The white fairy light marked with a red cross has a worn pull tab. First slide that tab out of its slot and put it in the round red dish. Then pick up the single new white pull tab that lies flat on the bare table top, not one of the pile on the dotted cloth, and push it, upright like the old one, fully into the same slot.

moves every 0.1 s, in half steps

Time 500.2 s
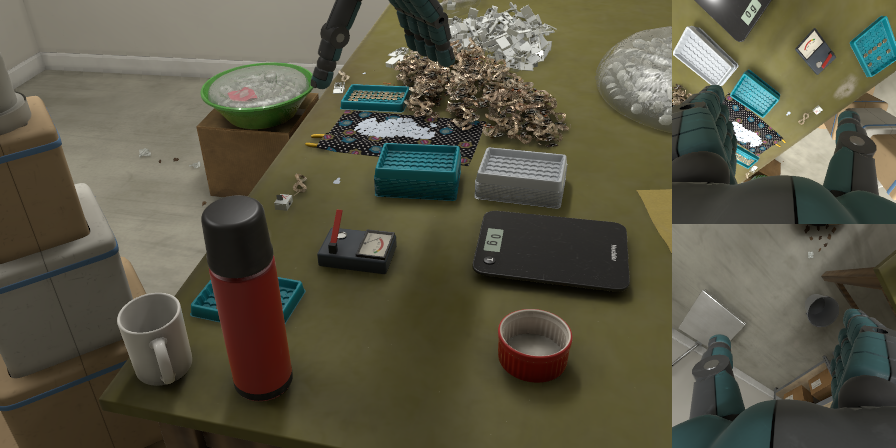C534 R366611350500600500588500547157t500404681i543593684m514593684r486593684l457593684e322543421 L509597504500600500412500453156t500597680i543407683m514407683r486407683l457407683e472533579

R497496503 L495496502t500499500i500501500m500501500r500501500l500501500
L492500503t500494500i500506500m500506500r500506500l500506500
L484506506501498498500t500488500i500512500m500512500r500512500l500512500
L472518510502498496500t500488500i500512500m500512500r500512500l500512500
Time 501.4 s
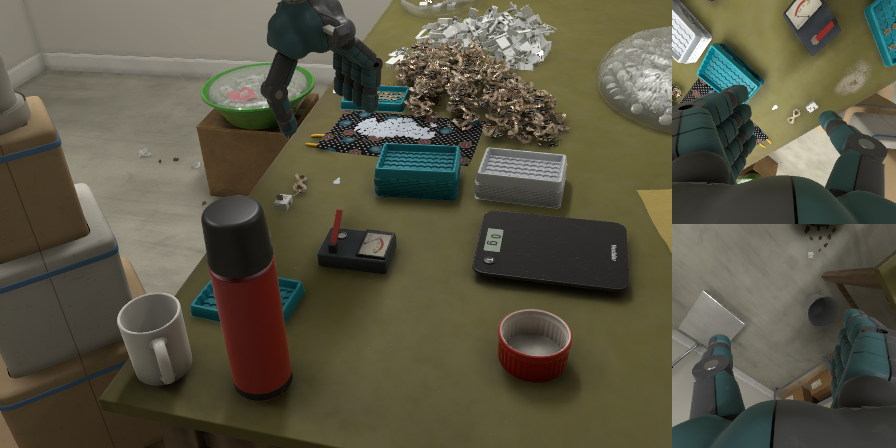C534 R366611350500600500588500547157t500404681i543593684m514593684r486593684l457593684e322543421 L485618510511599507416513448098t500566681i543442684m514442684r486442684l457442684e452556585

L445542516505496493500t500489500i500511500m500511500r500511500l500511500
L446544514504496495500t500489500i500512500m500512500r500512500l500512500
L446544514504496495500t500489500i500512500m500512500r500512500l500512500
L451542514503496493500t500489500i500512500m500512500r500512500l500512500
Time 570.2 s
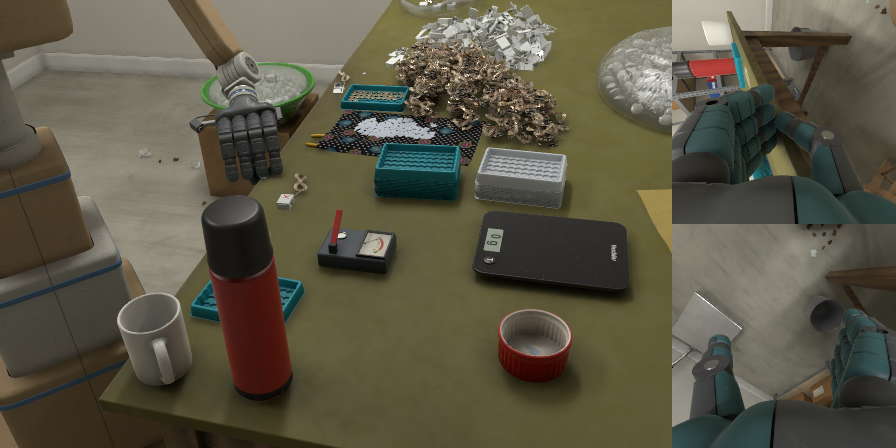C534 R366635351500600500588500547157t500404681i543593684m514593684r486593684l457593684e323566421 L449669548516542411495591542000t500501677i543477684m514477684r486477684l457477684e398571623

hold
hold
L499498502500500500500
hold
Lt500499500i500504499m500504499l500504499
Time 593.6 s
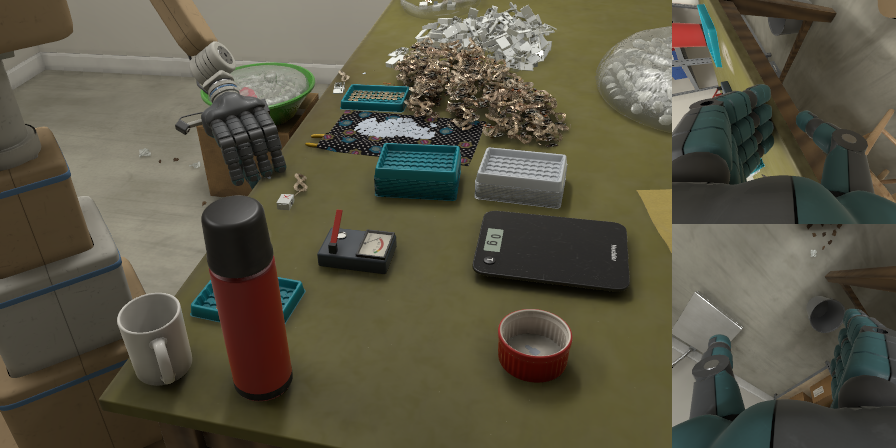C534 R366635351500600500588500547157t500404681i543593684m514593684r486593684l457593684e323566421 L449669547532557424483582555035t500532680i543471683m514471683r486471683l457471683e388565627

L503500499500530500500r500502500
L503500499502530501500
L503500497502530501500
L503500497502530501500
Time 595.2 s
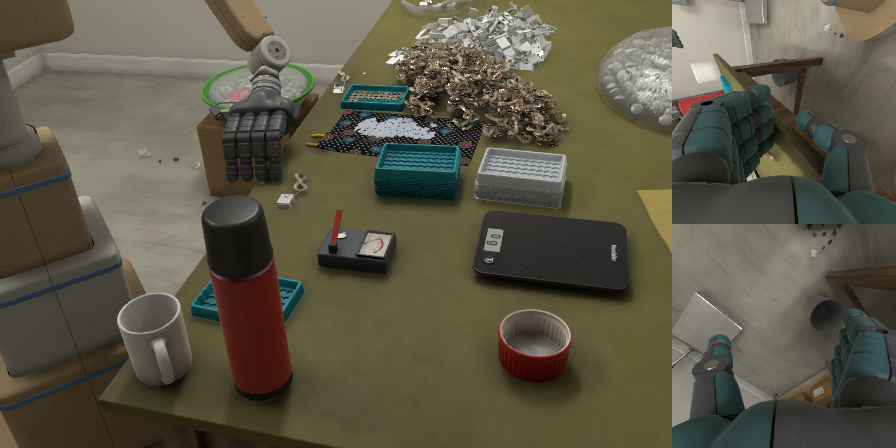C534 R366635351500600500588500547157t500404681i543593684m514593684r486593684l457593684e322566421 L451669545492557418511582556034t500532680i543472684m514472684r486472684l457472684e412565625

L493492501498494499500
L490490502496492498500r500501500
L490490502496492498500r500499500
L490492502496490500500
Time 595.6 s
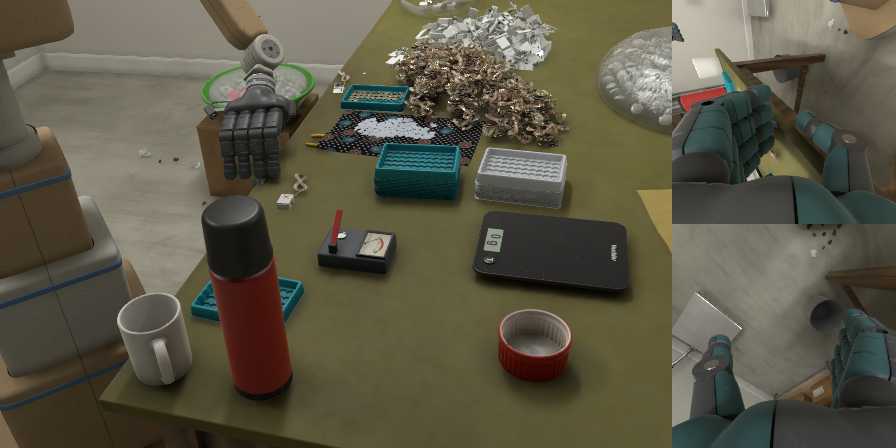C534 R366635351500600500588500547157t500404681i543593684m514593684r486593684l457593684e322566421 L450667546496556417508583555034t500532680i543472683m514472683r486472683l457472683e408564626

L490492502496490500500
L491492501497492501500
L493494501498496499500
L495496502498498499500
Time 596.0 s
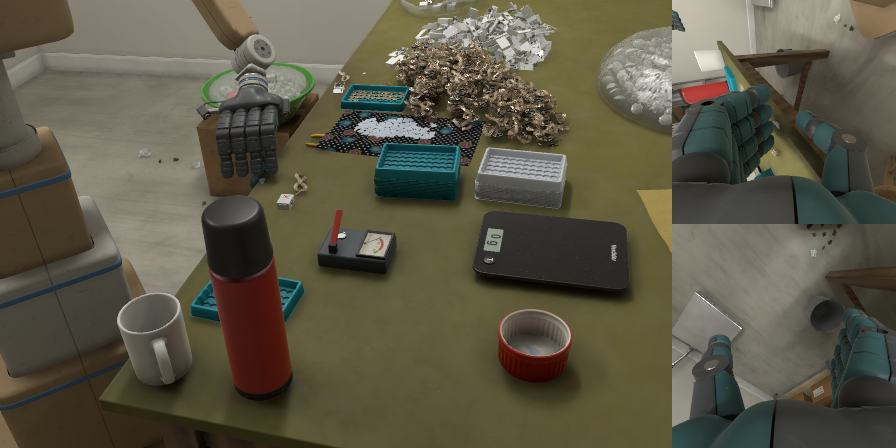C534 R366635351500600500588500547157t500404681i543593684m514593684r486593684l457593684e322566421 L448666546501554416505584554034t500532680i543472683m514472683r486472683l457472683e405564627

L497496501
hold
hold
hold
L497496501496498500500t500495500i500505500m500505500r500505500l500505500
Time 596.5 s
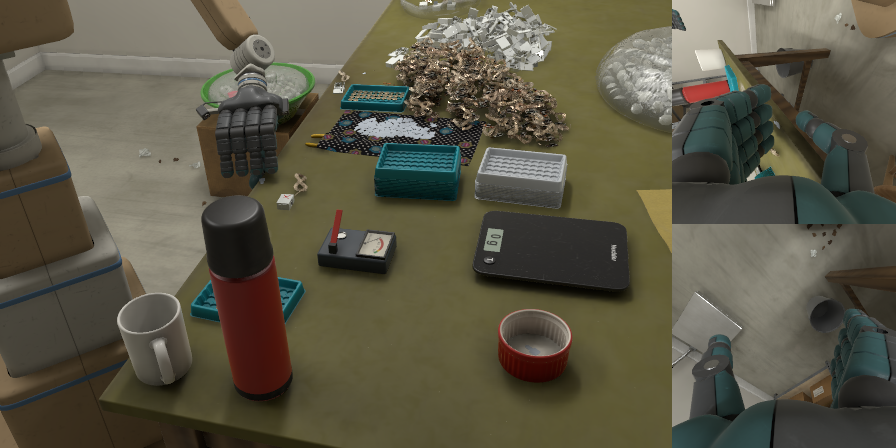C534 R366635351500600500588500547157t500404681i543593684m514593684r486593684l457593684e322566421 L448666546501554416505584554034t500532680i543472683m514472683r486472683l457472683e405564627

L496496500491498501500
L494496498487496501500
L495494496485496500500t500495499
L493494495483496499500t500498500
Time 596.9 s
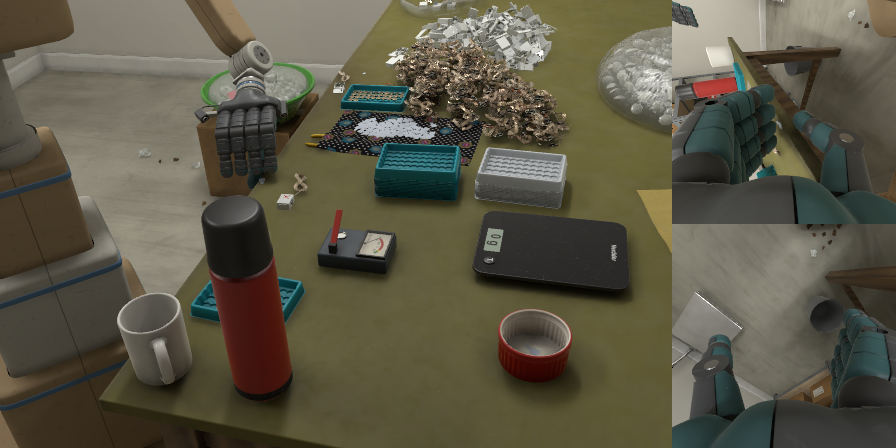C534 R366635351500600500588500547157t500404681i543593684m514593684r486593684l457593684e322566421 L448666545503546411503589546025t500527680i543477683m514477683r486477683l457477683e403567625

L493494497482496501500t500496499i500502500m500502500r500502500l500502500
L494496498482494501500t500500501i500500501m500500501r500500501l500500501
L495494496482494501500i500499500m500499500r500499500l500499500
L493494495482496501500i500499500m500499500r500499500l500499500
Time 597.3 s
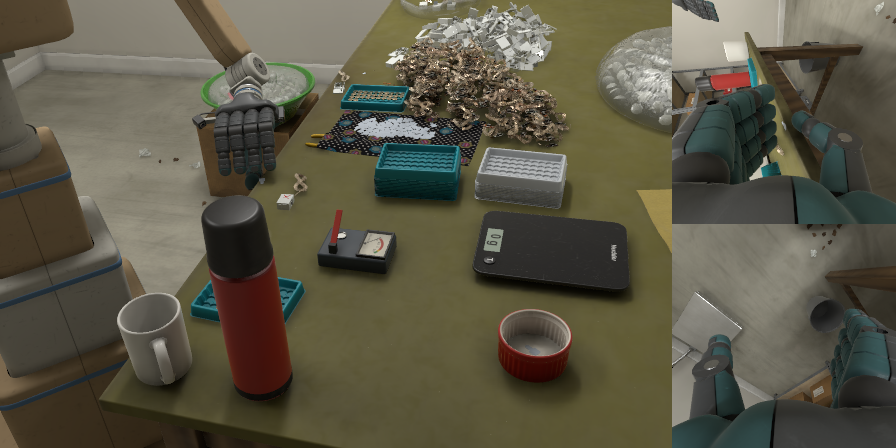C534 R366635351500600500588500547157t500404681i543593684m514593684r486593684l457593684e322566421 L447665544507533406501594533023t500526680i543477684m514477684r486477684l457477684e401572622

L493494495482496501500
L495496496482496501500
L494496498485496500500
L500494496489498500500
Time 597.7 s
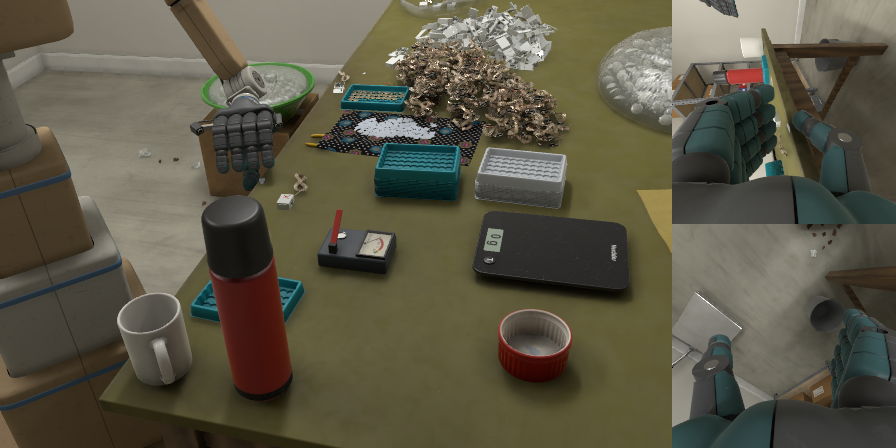C534 R366635351500600500588500547157t500404681i543593684m514593684r486593684l457593684e322566421 L446664543510521403499598521024t500527681i543477684m514477684r486477684l457477684e400578617

L503492497494498499500
hold
hold
hold
L498498499
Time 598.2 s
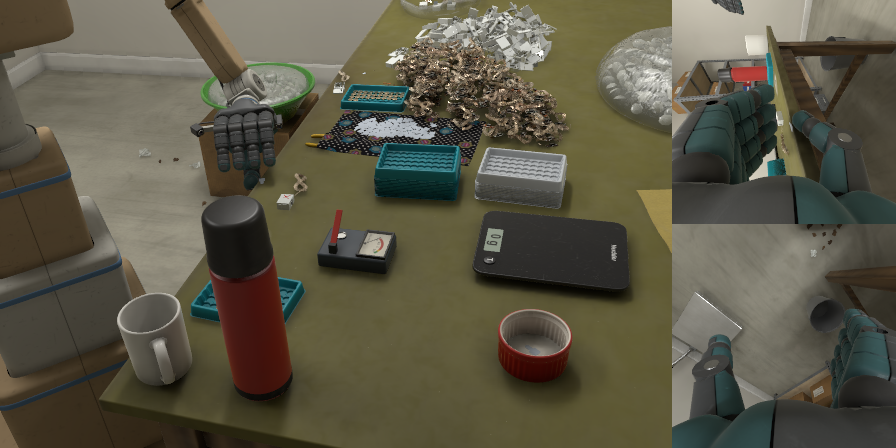C534 R366635351500600500588500547157t500404681i543593684m514593684r486593684l457593684e322566421 L447663543510518402499598518024t500527681i543477684m514477684r486477684l457477684e401579616

L501498498
L503498499
L502496501
L503496499
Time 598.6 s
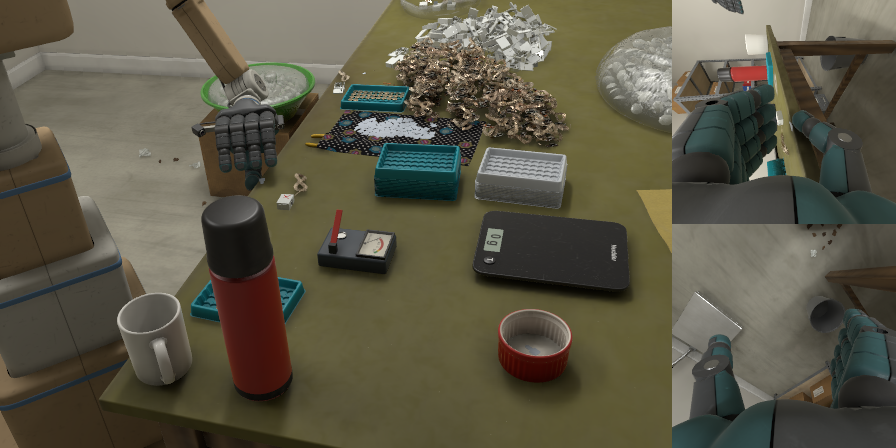C534 R366635351500600500588500547157t500404681i543593684m514593684r486593684l457593684e322566421 L448663543510518402499598518024t500527681i543477684m514477684r486477684l457477684e401579616

L503498499
L503498499
L503496499
L503496499
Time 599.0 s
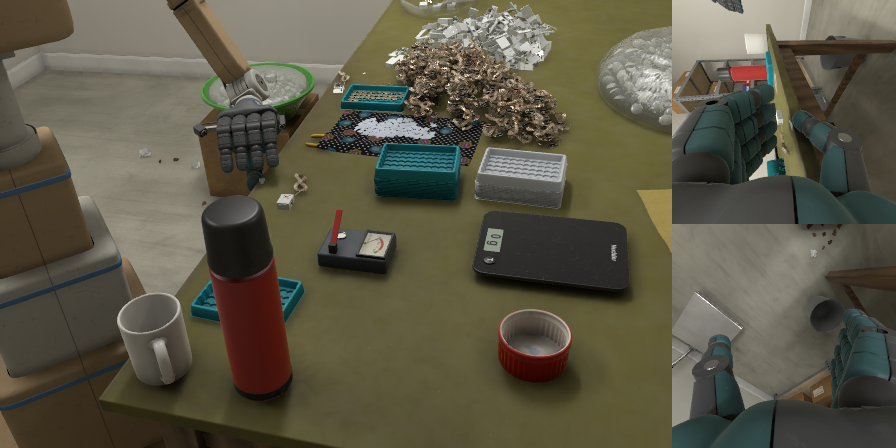C534 R366635351500600500588500547157t500404681i543593684m514593684r486593684l457593684e322566421 L449663542510518402499598518024t500527681i543477684m514477684r486477684l457477684e402579616

L497496501
Lt500500499
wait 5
L500498500
hold
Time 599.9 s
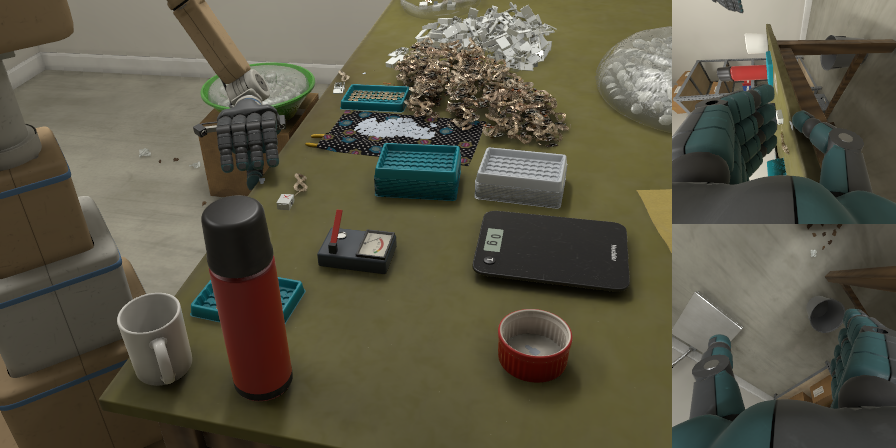C534 R366635351500600500588500547157t500404681i543593684m514593684r486593684l457593684e322566421 L449663542510518402499598518024t500526680i543477684m514477684r486477684l457477684e402579616

L501496498
L503496499
L497498501t500500501
hold
hold
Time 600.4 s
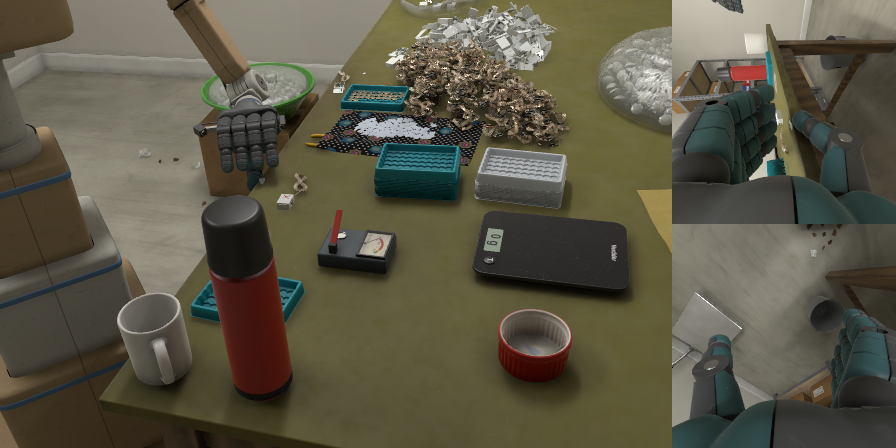C534 R366635351500600500588500547157t500404681i543593684m514593684r486593684l457593684e322566421 L449664543510518402499598518024t500527681i543477684m514477684r486477684l457477684e402579616

L498496499
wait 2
L496502500t500501500i500499500m500499500r500499500l500499500
L493508501497500501500t500501499
L492512503499496502500i500499500m500499500r500499500l500499500
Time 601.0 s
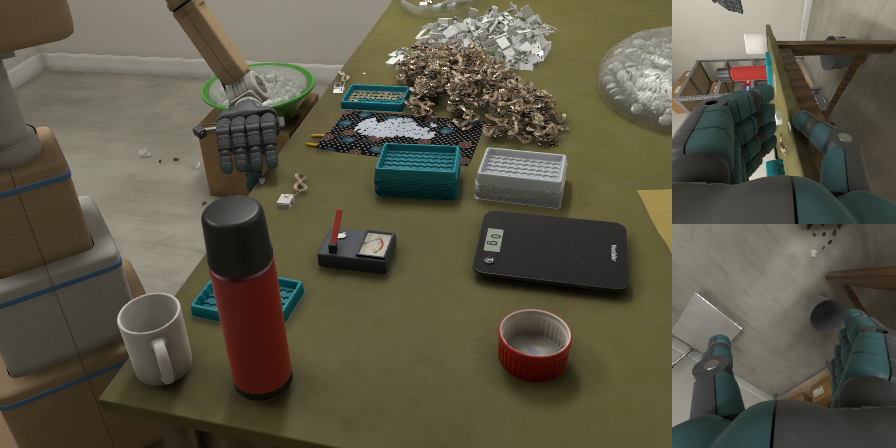C534 R366635351500600500588500547157t500404681i543593684m514593684r486593684l457593684e322566421 L448664542510517402499598517025t500527681i543476684m514476684r486476684l457476684e402580615

L497514503504494502500t500501500
L497514503504492500500
L499512502504492500500
L502508501
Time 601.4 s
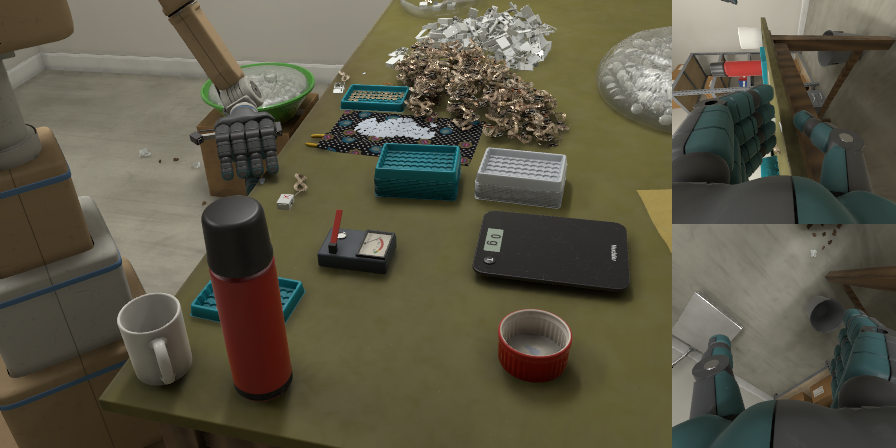C534 R366635351500600500588500547157t500404681i543593684m514593684r486593684l457593684e322566421 L448668543515519403498598519026t500528680i543476684m514476684r486476684l457476684e400581614

L507504499
L510500498
L510498498
hold
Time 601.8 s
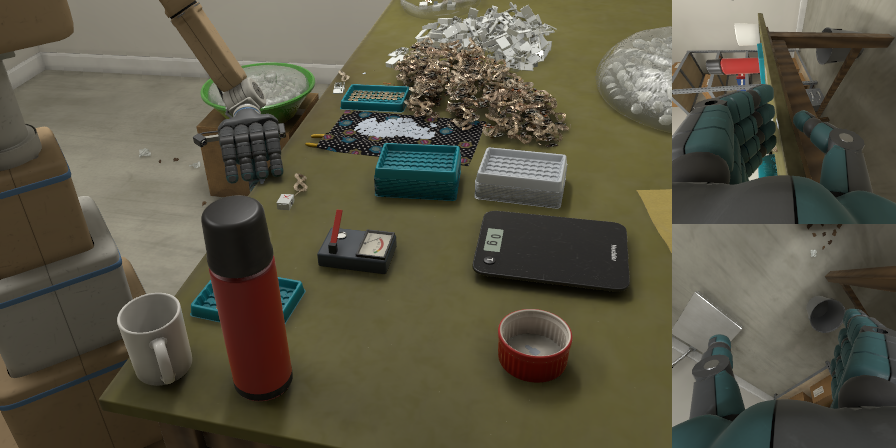C534 R366635351500600500588500547157t500404681i543593684m514593684r486593684l457593684e322566421 L450669542516520403497598520027t500528681i543476684m514476684r486476684l457476684e401582613

hold
hold
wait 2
L499498502
L498498504
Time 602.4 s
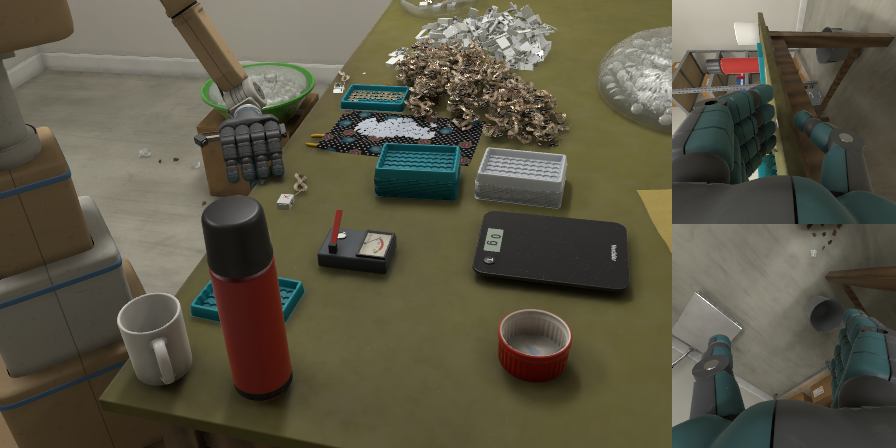C534 R366635351500600500588500547157t500404681i543593684m514593684r486593684l457593684e322566421 L450669542516520403497598520027t500528681i543476684m514476684r486476684l457476684e401582613

L498498504
L497500503
L497502501
L497502501
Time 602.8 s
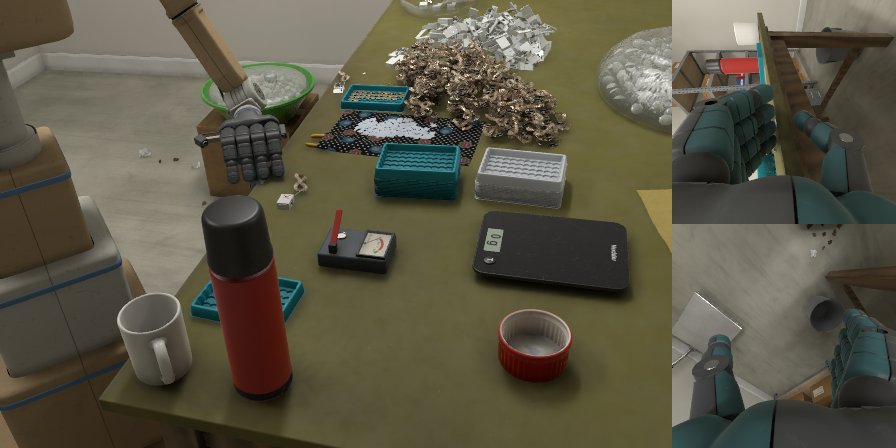C534 R366635351500600500588500547157t500404681i543593684m514593684r486593684l457593684e322566421 L450670543516520403497598520027t500528681i543476684m514476684r486476684l457476684e402583612

L498502499
L497502501
L497502501
L497502501
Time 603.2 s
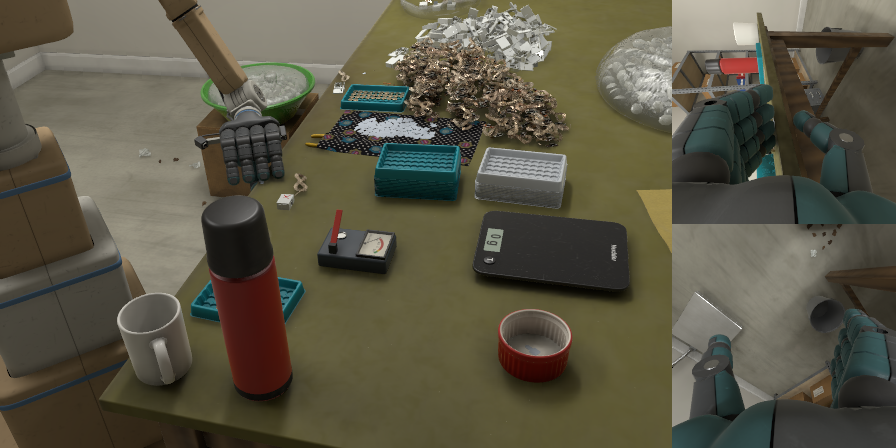C534 R366635351500600500588500547157t500404681i543593684m514593684r486593684l457593684e322566421 L450670543516520403497598520028t500528681i543475684m514475684r486475684l457475684e402583611

L497504501
L497496501500500500500
hold
Lr500502499l500502499
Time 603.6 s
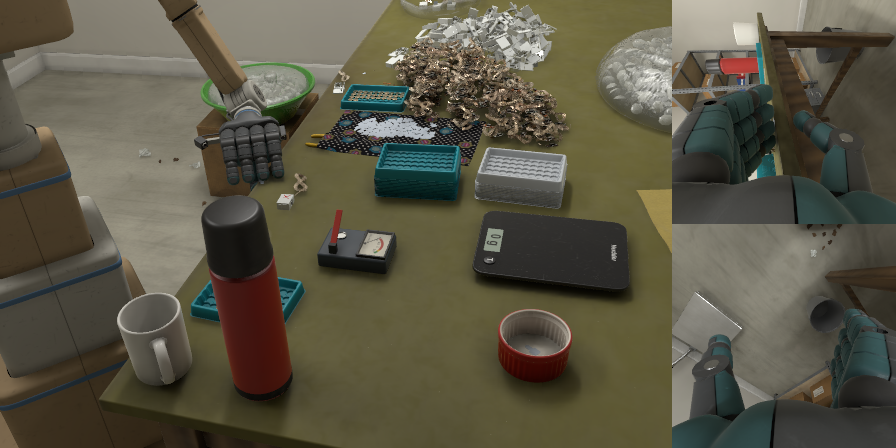C534 R366635351500600500588500547157t500404681i543593684m514593684r486593684l457593684e322566421 L450670543516520403497598520028t500528681i543474684m514474684r486474684l457474684e402583611

L499498502
hold
hold
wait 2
L497500501r500502499
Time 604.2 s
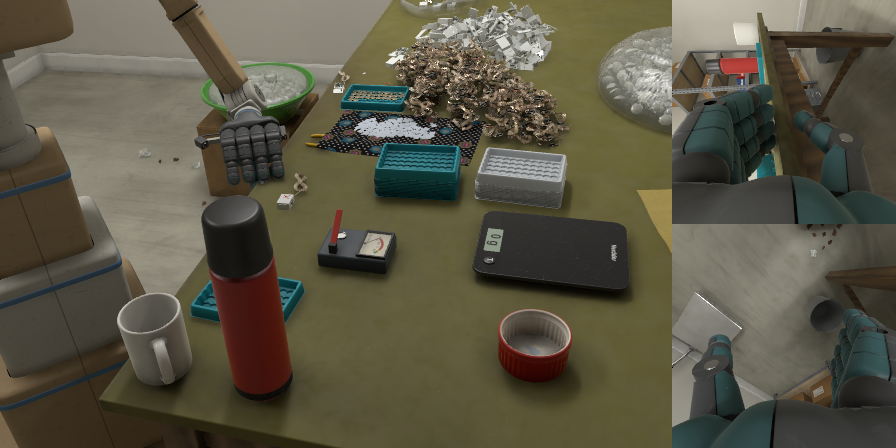C534 R366635351500600500588500547157t500404681i543593684m514593684r486593684l457593684e322566421 L450670543516520403497598520027t500528681i543475684m514475684r486475684l457475684e402583611

L495500502
L494500504500502500500
L492500503
L492498503500502500500
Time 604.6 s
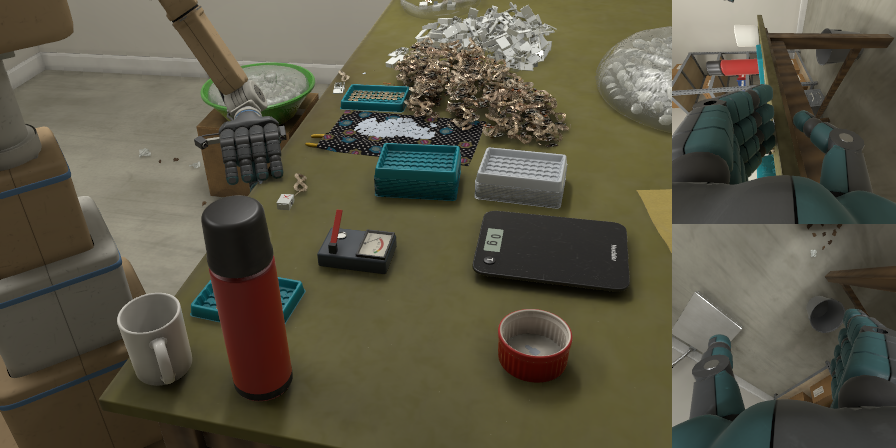C534 R366635351500600500588500547157t500404681i543593684m514593684r486593684l457593684e322566421 L450670543515520403498598520028t500528681i543474684m514474684r486474684l457474684e402584611

L492500503498504499500
L492500503498504499500l500502499
L493498501498504499500r500503499
hold
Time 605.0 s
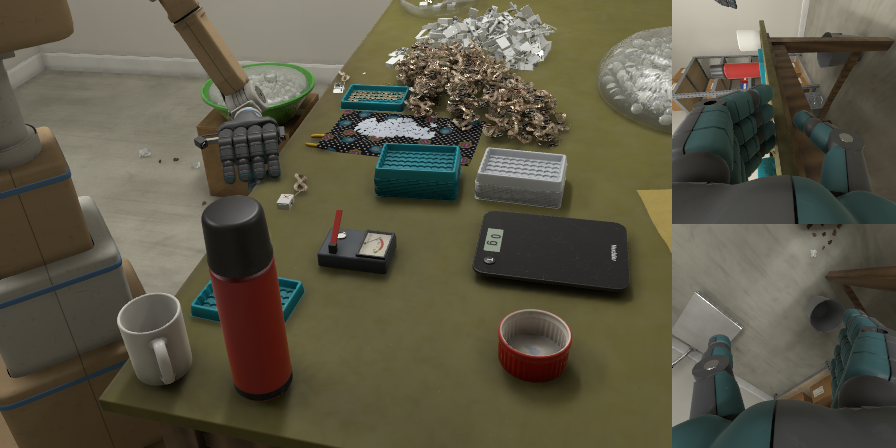C534 R366635351500600500588500547157t500404681i543593684m514593684r486593684l457593684e322566421 L449670544513518403499598518028t500528681i543475684m514475684r486475684l457475684e403584610

L496500500
L496500500500502500500
L496498500l500503499
hold
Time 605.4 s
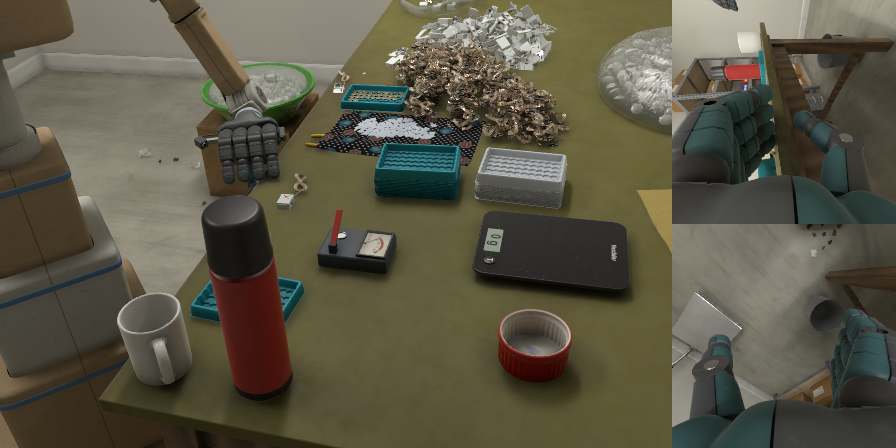C534 R366635351500600500588500547157t500404681i543593684m514593684r486593684l457593684e322566421 L448670544512518402499598518027t500528681i543475684m514475684r486475684l457475684e403584610

hold
Lt500497500i500503500m500503500r500502499l500502499
Lt500494500i500505500m500505500r500501500l500501500
hold
Lt500494500i500505500m500505500
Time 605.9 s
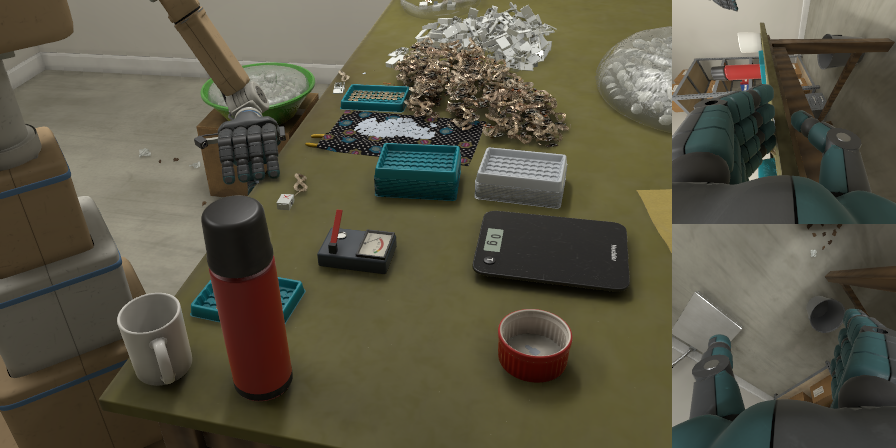C534 R366635351500600500588500547157t500404681i543593684m514593684r486593684l457593684e322566421 L448670544512518402499598518022t500524681i543476684m514476684r486476684l457476684e403584610

Lt500494500i500506500m500506500
Lt500495500r500499500l500499500
Lt500495499i500507499m500507499
Lt500495500r500499499l500499499
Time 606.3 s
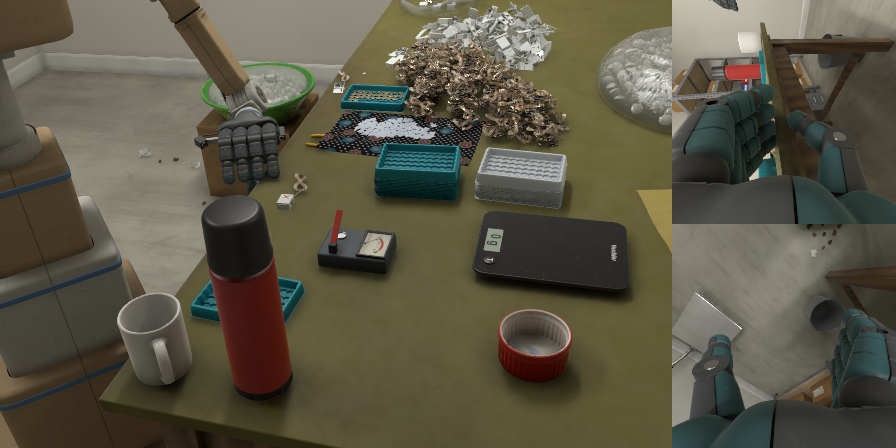C534 R366635351500600500588500547157t500404681i543593684m514593684r486593684l457593684e322566421 L448670544512518402499598518017t500518680i543476684m514476684r486476684l457476684e403584610

Lt500495500i500507499m500507499
Lt500495500
Lt500495500
Lt500495500
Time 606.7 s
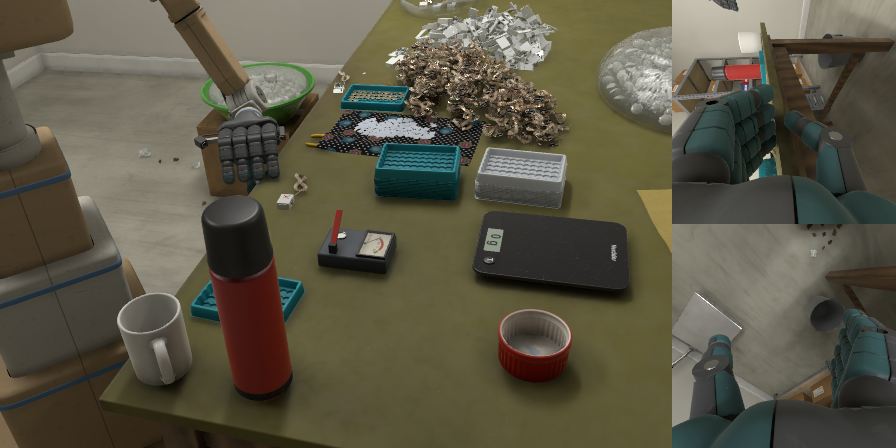C534 R366635351500600500588500547157t500404681i543593684m514593684r486593684l457593684e322566421 L448670544512518402499598518011t500513680i543476684m514476684r486476684l457476684e403584610

Lt500499500i500502499m500502499r500502499l500502499
Lt500496498i500504499m500504499r500504499l500504499
Lt500488494i500508498m500508498r500508498l500508498
Lt500480489i500512496m500512496r500512496l500512496
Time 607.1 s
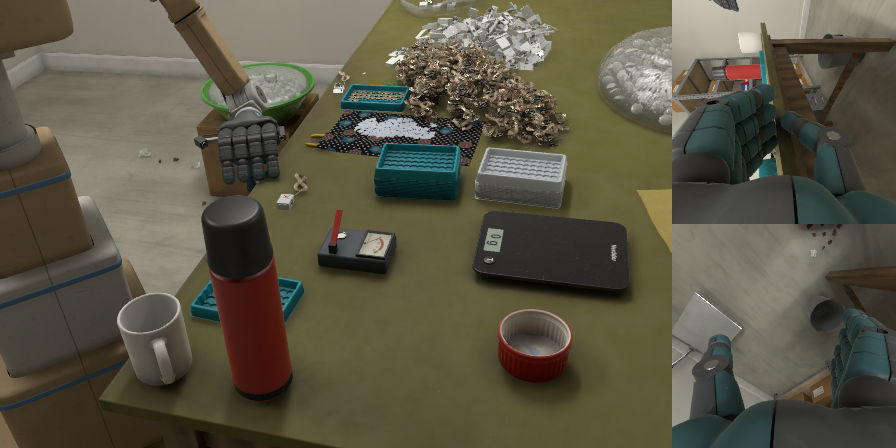C534 R366635351500600500588500547157t500404681i543593684m514593684r486593684l457593684e322566421 L448670543512518402499598518006t500509679i543477684m514477684r486477684l457477684e403584610

Lt500480489i500512496m500512496r500512496l500512496
Lt500485491i500512496m500512496r500512496l500512496
Lt500491495
Lt500493497r500512496l500512496
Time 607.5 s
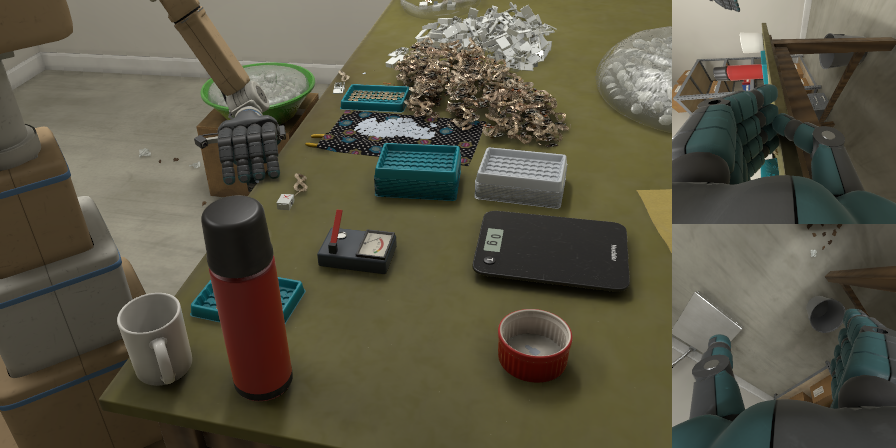C534 R366635351500600500588500547157t500404681i543593684m514593684r486593684l457593684e323566421 L448669543512517402500599517000t500497672i543481683m514481683r486481683l457481683e403584610

Ll500511496
hold
hold
hold
hold
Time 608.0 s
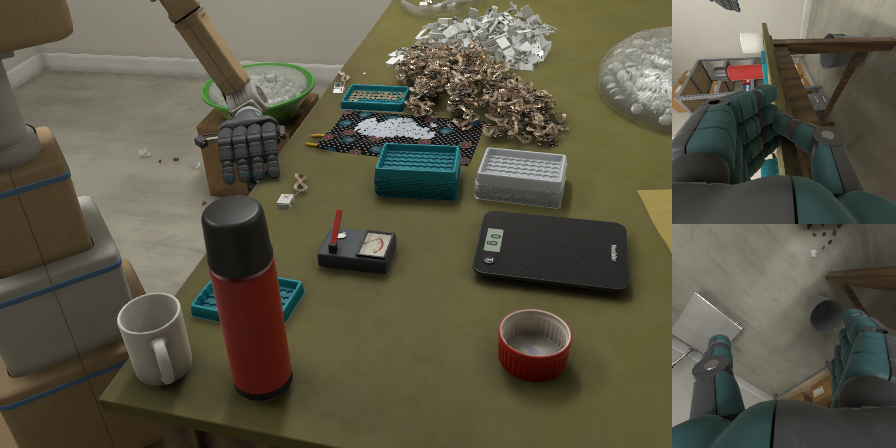C534 R366635351500600500588500547157t500404681i543593684m514593684r486593684l457593684e323566421 L448669543512517402500599517000t500497673i543481683m514481683r486481683l457481683e403584610

hold
Ll500511496
hold
Lt500494497
hold
L498506504
L498504504
hold
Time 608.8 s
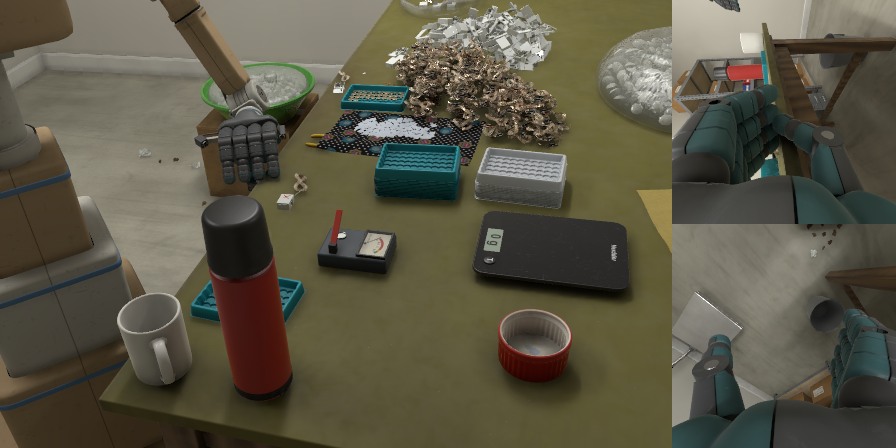C534 R366635351500600500588500547157t500404681i543593684m514593684r486593684l457593684e323566421 L449669543512517402500599517000t500497673i543482683m514482683r486482683l457482683e403584610

L497504503
Lt500493497i500510497m500510497r500512496l500512496
L497502503
hold
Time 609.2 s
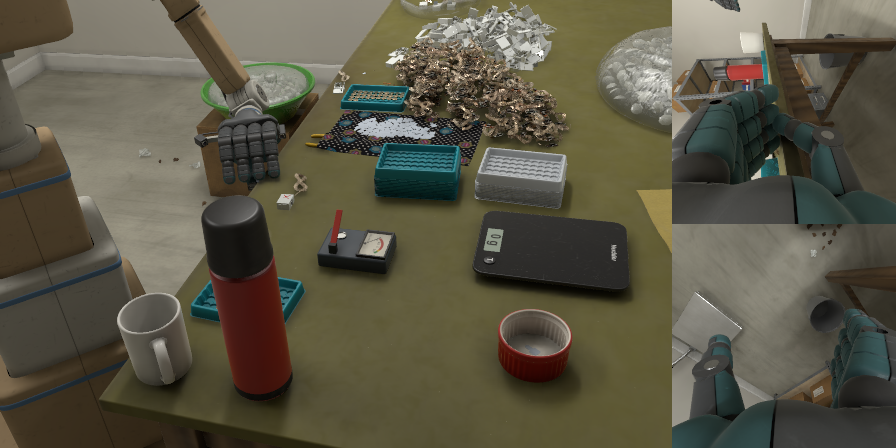C534 R366635351500600500588500547157t500404681i543593684m514593684r486593684l457593684e323566421 L448669543512517402500598517000t500497674i543482683m514482683r486482683l457483683e403584611

L497502503t500492496i500510497m500510497r500512496
hold
L497500503
Li500510497m500510497l500511496
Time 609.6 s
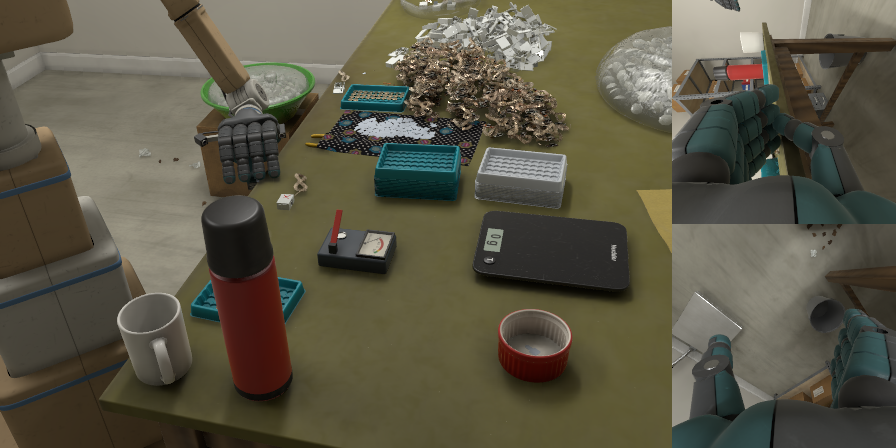C534 R366635351500600500588500547157t500404681i543593684m514593684r486593684l457593684e323566421 L449668543512518402500598518000t500497674i543483683m514483683r486483683l457483683e403583611

L497500503
hold
L497500503
L497498503
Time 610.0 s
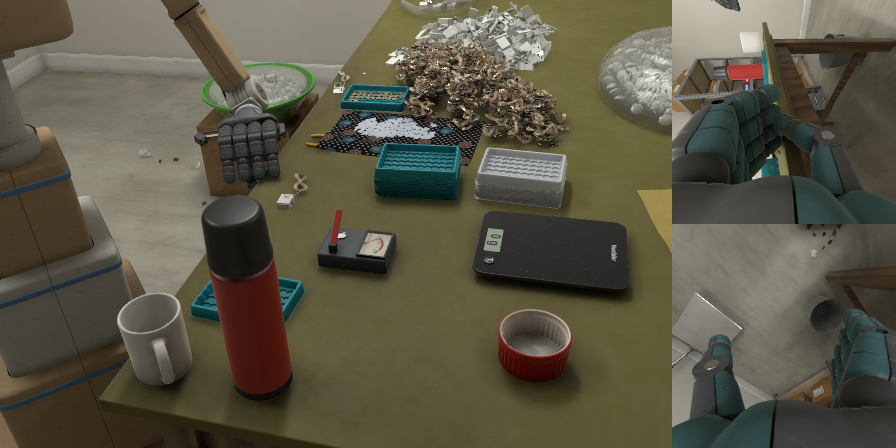C534 R366635351500600500588500547157t500404681i543593684m514593684r486593684l457593684e323566421 L449668543512518402499598518000t500497674i543484683m514484683r486484683l457484683e403583612

hold
L498498504
hold
L497498503
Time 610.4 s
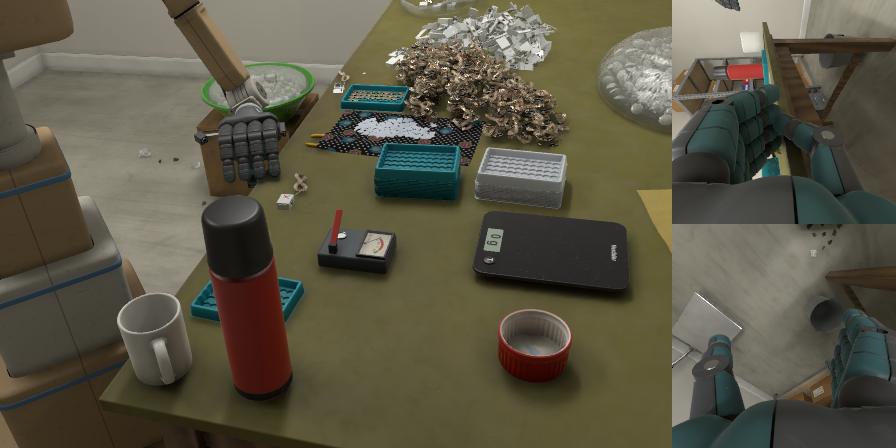C534 R366635351500600500588500547157t500404681i543593684m514593684r486593684l457593684e322566421 L449668543512518402499598518000t500497674i543485683m514484683r486484683l457485683e403582612

L497496503
hold
hold
L498496499
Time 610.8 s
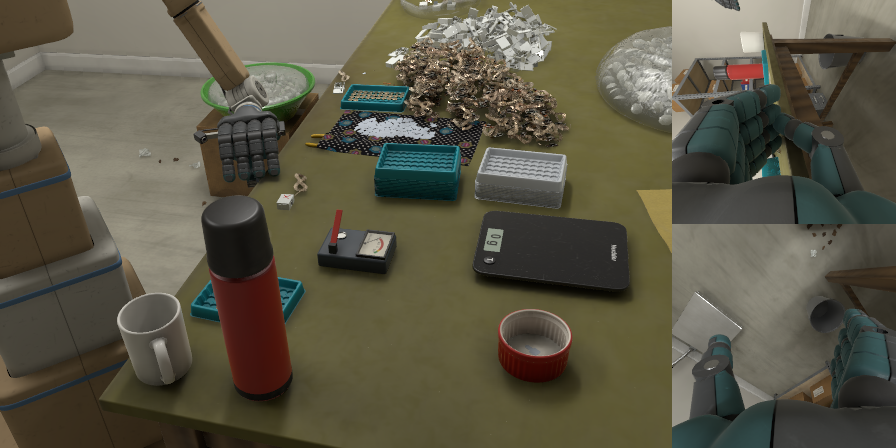C534 R366635351500600500588500547157t500404681i543593684m514593684r486593684l457593684e322566421 L448667544512518402499598518000t500497674i543485683m514485683r486485683l457485683e402582613

L498494499
Lt500491496i500509497m500509497r500510496
hold
L497494501r500510496
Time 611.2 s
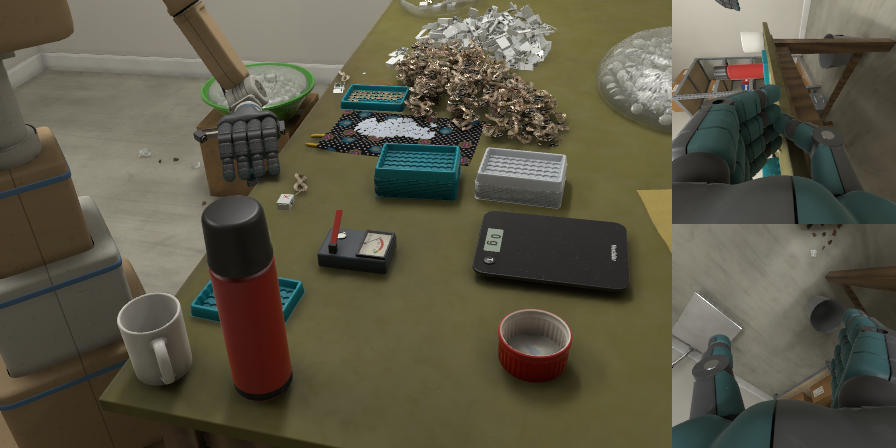C534 R366635351500600500588500547157t500404681i543593684m514593684r486593684l457593684e322566421 L449667543512518402499598518000t500498674i543485683m514485683r486485683l457485683e402582613

Lt500490495
L499494502r500510496
Lm500509497
L497494501
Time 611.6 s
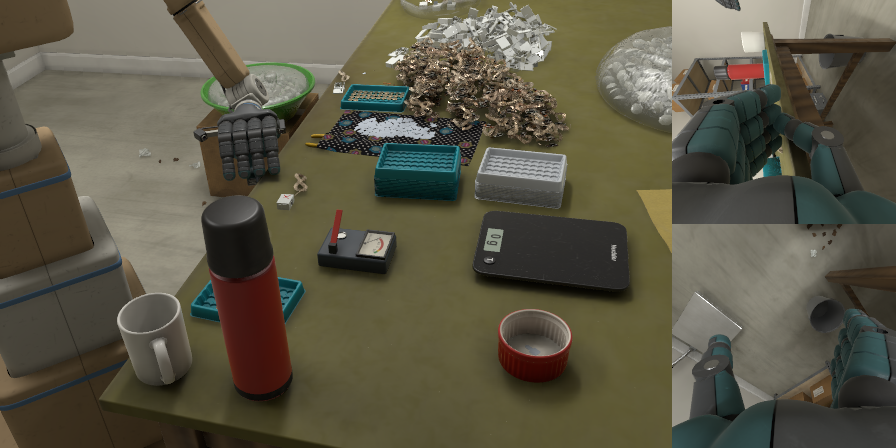C534 R366635351500600500588500547157t500404681i543593684m514593684r486593684l457593684e322566421 L449666544512518402499598518000t500497674i543485683m514485683r486485683l457485683e402581614

hold
L498494499i500509497
hold
L497496501
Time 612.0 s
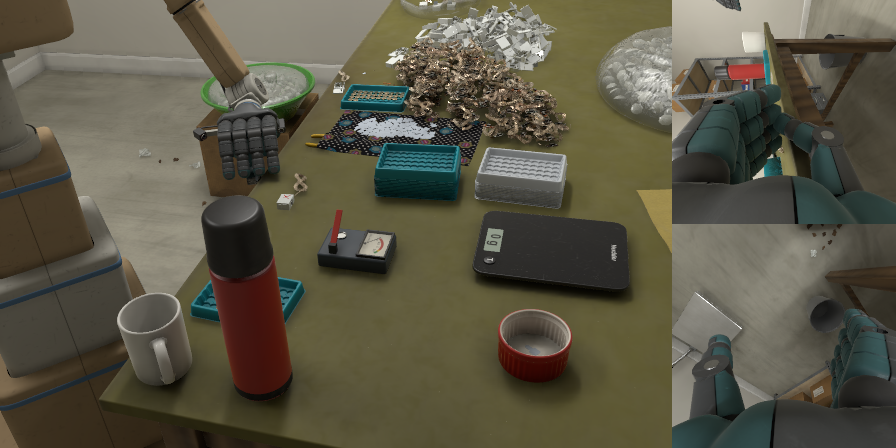C534 R366635351500600500588500547157t500404681i543593684m514593684r486593684l457593684e322566421 L449666543512518402499598518000t500498674i543486683m514485683r486485683l457486683e402581614

L497494501
Ll500509496
L499494502
hold
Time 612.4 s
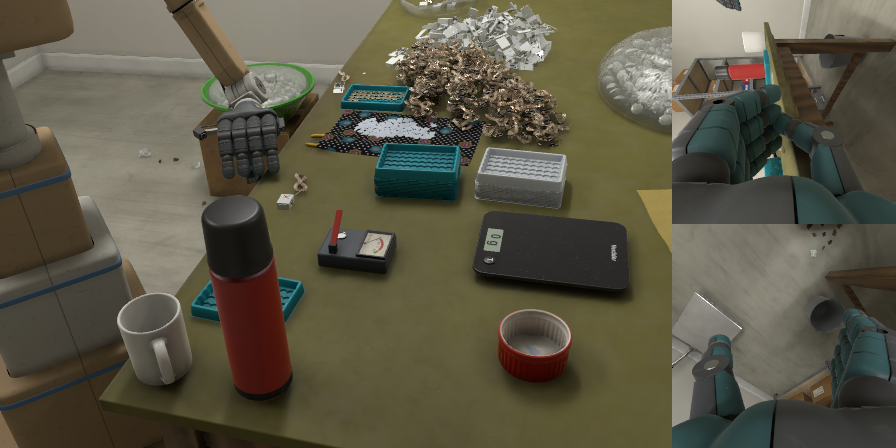C534 R366635351500600500588500547157t500404681i543593684m514593684r486593684l457593684e322566421 L448665543512518402499598518000t500498674i543486683m514486683r486486683l457486683e402580615

hold
Lr500510495
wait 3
L500492500504500500500
L500488500509500499500
